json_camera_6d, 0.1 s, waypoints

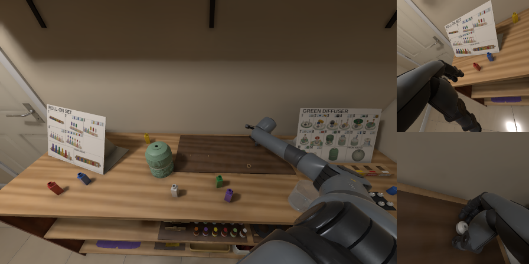R 380 61 870, 0 79 62, 54 -52 66, 40, tips 17 18 124, 26 75 124, 6 75 125, -13 40 67. L -553 218 240, -1 79 62, 46 55 -70, 96, tips 17 13 122, 29 -106 123, 6 -107 125, -18 -107 121. Base. Head -27 38. Camera 612, 0 -78 -62
{"right": {"position": [0.380, 0.061, 0.870], "rotation": [-0.840, -0.334, 0.427, 0.542, -0.520, 0.660], "gripper": 0.040, "thumb": [0.017, 0.018, 0.124], "index": [0.026, 0.075, 0.124], "middle": [0.006, 0.075, 0.125], "ring": [-0.013, 0.040, 0.067]}, "left": {"position": [-0.553, 0.218, 0.240], "rotation": [0.889, -0.277, 0.365, 0.458, 0.549, -0.699], "gripper": 0.096, "thumb": [0.017, 0.013, 0.122], "index": [0.029, -0.106, 0.123], "middle": [0.006, -0.107, 0.125], "ring": [-0.018, -0.107, 0.121]}, "base": [0.000, 0.000, 0.000], "head": [-0.477, 0.671]}

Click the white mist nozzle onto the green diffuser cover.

{"right": {"position": [0.381, 0.064, 0.872], "rotation": [-0.840, -0.333, 0.428, 0.543, -0.516, 0.663], "gripper": 0.040, "thumb": [0.017, 0.019, 0.124], "index": [0.026, 0.075, 0.125], "middle": [0.006, 0.075, 0.125], "ring": [-0.013, 0.040, 0.067]}, "left": {"position": [-0.553, 0.218, 0.240], "rotation": [0.889, -0.285, 0.359, 0.458, 0.552, -0.696], "gripper": 0.096, "thumb": [0.017, 0.013, 0.122], "index": [0.029, -0.106, 0.123], "middle": [0.006, -0.107, 0.125], "ring": [-0.018, -0.107, 0.121]}, "base": [0.000, 0.000, 0.000], "head": [-0.472, 0.672]}
